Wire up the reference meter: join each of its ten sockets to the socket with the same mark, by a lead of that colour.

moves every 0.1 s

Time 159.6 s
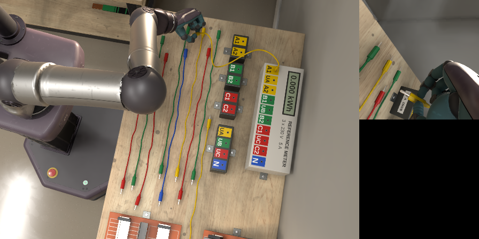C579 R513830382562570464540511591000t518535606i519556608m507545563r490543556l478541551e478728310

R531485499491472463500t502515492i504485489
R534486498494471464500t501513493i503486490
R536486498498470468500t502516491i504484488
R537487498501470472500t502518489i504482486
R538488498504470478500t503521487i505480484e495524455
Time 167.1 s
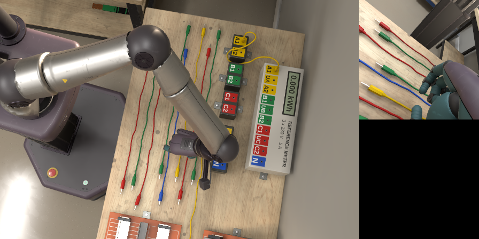C579 R497843290501600499402501521010t518529606i518565608m506543574r490540566l478539560e480734338

R485521461480486503500e503550542
R491518475487491501500e502537524
hold
hold
hold
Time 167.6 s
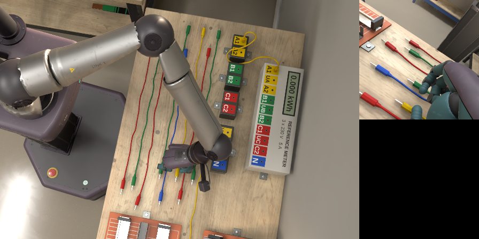C579 R493849278499598480400501509010t518529606i518565608m506543574r490540566l478539560e481747348

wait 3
R499500500
hold
hold
R500504500500502500500
R500510500500505501500
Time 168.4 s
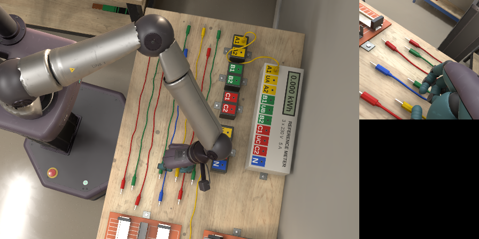C579 R493849279499598480400501510010t518529606i518565608m506543574r490540566l478539560e481748348

R501519500500508501500
R501525500500509501500
R501526500500508500500
R500521500
R500513500
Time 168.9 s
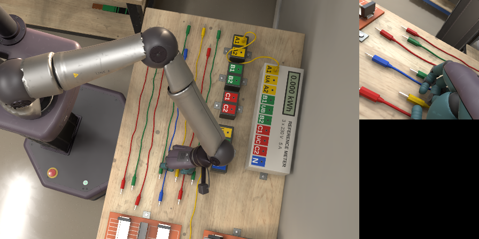C579 R494859279496598480402500520010t518529606i518565608m506543574r490540566l478539560e483755344

hold
hold
Rt500505500i501495500
hold
Ri500495500
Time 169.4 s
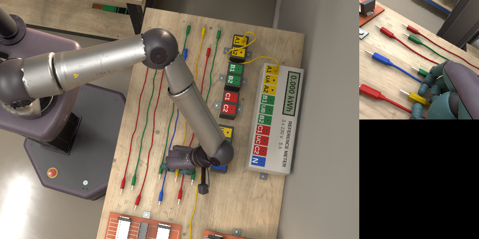C579 R494860279496598480402500520004t518533606i519561608m506543574r490540566l478539560e484756343

Ri500495500
Ri500495500
Rt500502500i501495500
Rt500499500i500499499
Rt501510495i502489494m500501499r500500498l500500498
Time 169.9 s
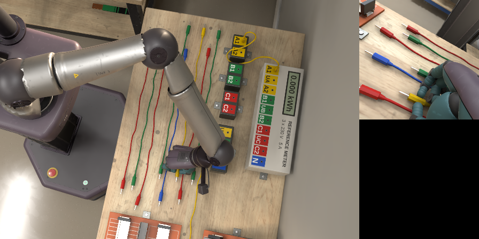C579 R494859279496598480402500520002t518533606i519557608m506543574r490540566l478539560e484756343

Rt502521487i504480486m501500497r500500497l501500497
Rt504527481i506476480
R498498499m500500497r500500497l501501497
R498490499t503526482i506476480m500500497r500500497
R499480499t503526482i506475480m500500497l501500498
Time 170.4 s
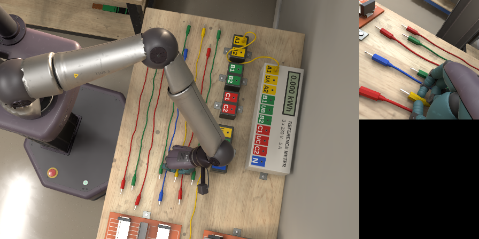C579 R494859279496598480402500520000t519536605i519556608m506543570r490540562l479540556e484756344

R499473500m500500497r500500497l500500498
R499472500
R499479500m500500497r500501497l500500498
R499488499
Rt503525481m500500497r500501498l500501498
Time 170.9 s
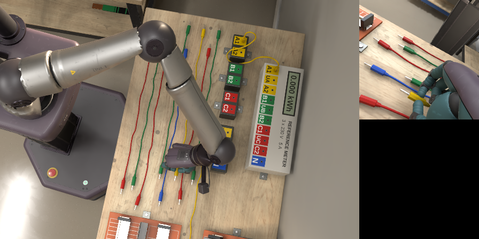C579 R494850279496598480402500520000t519537606i519556608m507543565r490540558l479540553e482749345

hold
hold
R500488501501501500500m500501499r500501499l500501499
R503476504503502500500
R512459512508504498500
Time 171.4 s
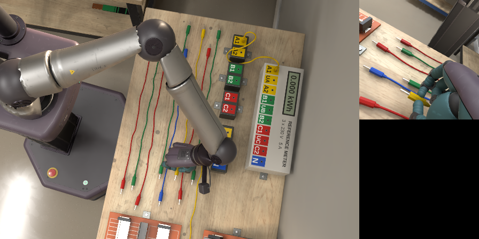C579 R495845280496598482402500521000t519537606i519556608m506544563r490542556l478541551e482747345

R522449521514507496500m500501500r499502499
R534446530521511493500
R542449538526514491500
R548455543529516489500
R551460547531516487500
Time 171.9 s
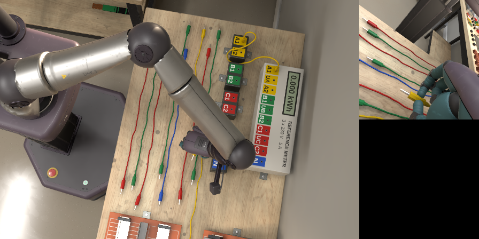C579 R511826295507599512407502537000t519537606i519556608m506545563r490543556l478542551e480732337

R554465550532517485500
R555470551533517483500
R556474552532518480500
R556478553532518478500
R557482554531518476500
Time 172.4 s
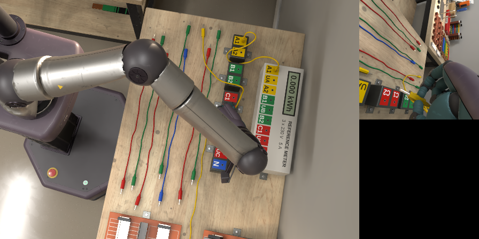C579 R535814317538580547420503560000t519537606i519556608m506545563r489543556l478542551e479726325

R558486555530518474500
R558491556528518473500
R558496556526518471500
R556503554524518471500
R551510550521517472500
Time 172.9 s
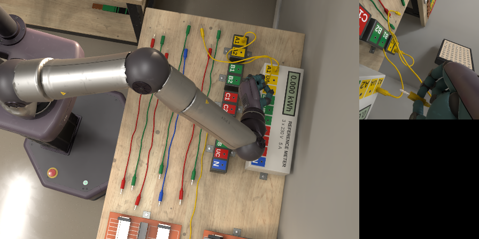C579 R559809338571543556436506577000t519537606i519556608m506545563r489543556l478542551e480729321

R539518538516513478500
R525521525510509485500
R512517512505505492500
R504510504
hold
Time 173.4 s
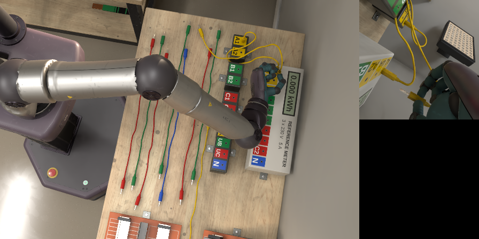C579 R571815348584518551448506585000t519537606i519556608m506545563r489543556l478542551e483739321

hold
R499500500
hold
hold
hold
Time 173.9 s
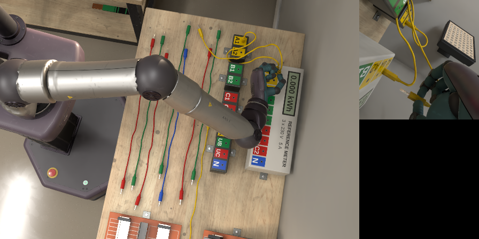C579 R571815348584518550448506585000t519537606i519556608m506545563r489543556l478542551e483739321

hold
hold
R499503499501500500500
R499508499
R499517499502500501500
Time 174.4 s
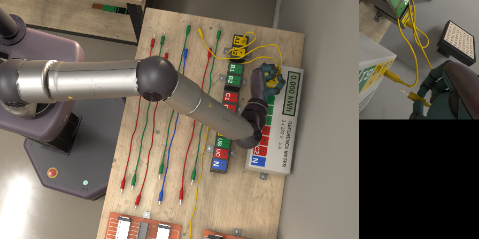C579 R571816348584518551448506585000t519537606i519556608m506545563r489543556l478542551e483740320

R499523500
R498524500
R499519499
R499514499
R499510499
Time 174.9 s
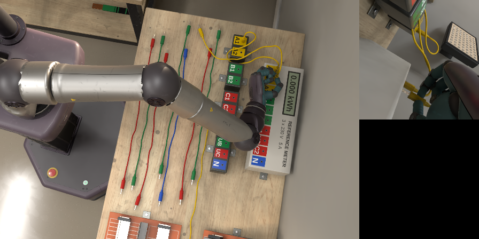C579 R571826348584518551448504585000t519537606i519556608m506545563r489543556l478542551e485748319

R499506500
hold
hold
hold
hold
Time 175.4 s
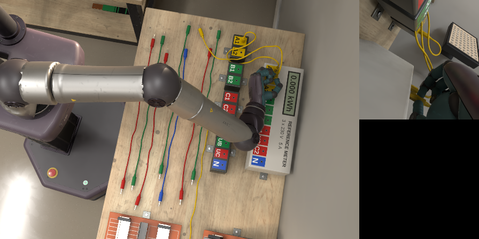C579 R571827348584518551448504585000t519537606i519556608m506545563r489543556l478542551e485749319

R499501499
R499503499
R498506499
R498508499
R498511499
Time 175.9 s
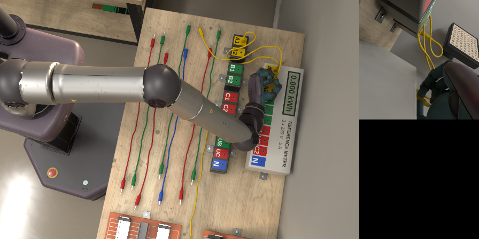C579 R571828348584518551448504585000t518537606i519556608m506545563r489543556l478542551e485751319

R499511499
R498512499
R498514499
R498511499
hold
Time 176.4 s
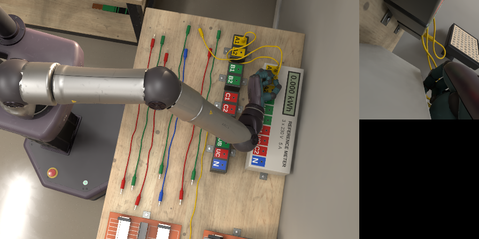C579 R571831348584517551448504585000t517537606i518556608m506545563r489543556l478542551e485754318

R498504499500501501500
R499499499
R499497499
hold
hold
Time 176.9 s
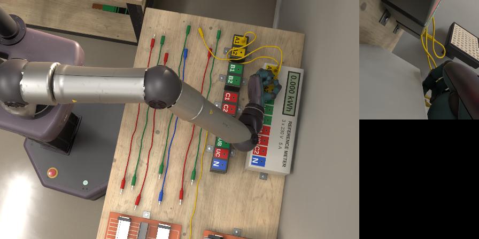C579 R571830348584518550448504586000t518537606i519556608m506545563r489543556l478542551e485752319

hold
R498498499t501514492i503485491
Rt499500500i500499500
Rt500498500i500502500
R497497498t500496500i500504500
R493488497503504502500t500492500i499508499m500499503r500499502l500499501
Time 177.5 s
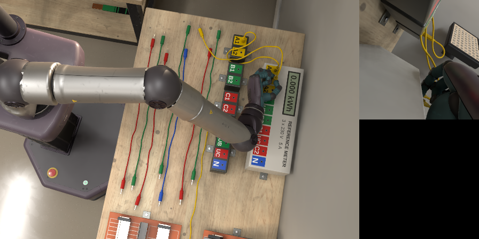C579 R571830348585518550448504586002t518534606i518559609m506545563r489543556l478542551e485752319

R488478496506509504500i499508499m500499507r501497503l501497503
R481465497511519508500t500497500i499505499m500498507r500499505l501498505
R475458500515527511500i500501500m500500506r500499503
R470456507517534514500i500499500m500500505r500501505
R466458513516537516500r500499505l500500502
